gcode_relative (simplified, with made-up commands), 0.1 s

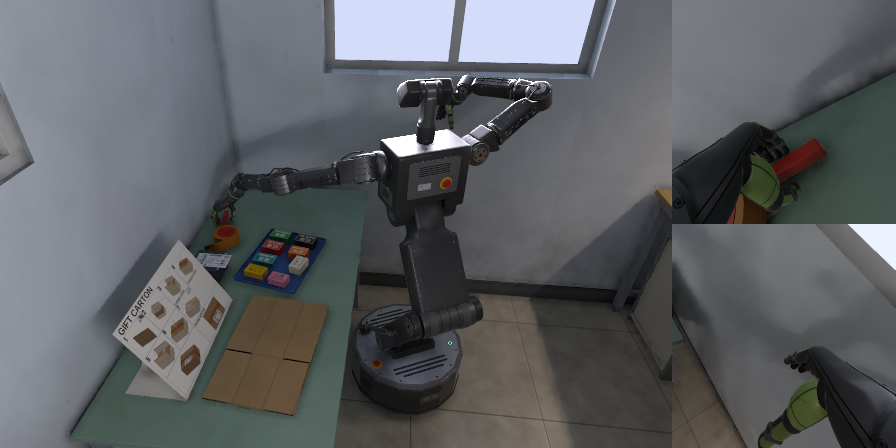R 420 -320 376, 0 0 -100, 100 0 0, 96, tips 15 -12 123, 21 106 124, 4 106 125, -13 107 122, -28 104 102. L 486 707 37, 1 1 -100, -23 -97 -1, 44, tips 15 -17 124, 21 -76 125, 4 -76 125, -12 -77 122, -27 -79 109. Base. Camera -1298 759 1177, 78 -25 -57, -32 -95 -1

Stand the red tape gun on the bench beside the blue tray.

T2 G91 G1 X0.0 Y0.0 Z0.0 A0.0 B0.0 C0.0 S43.6
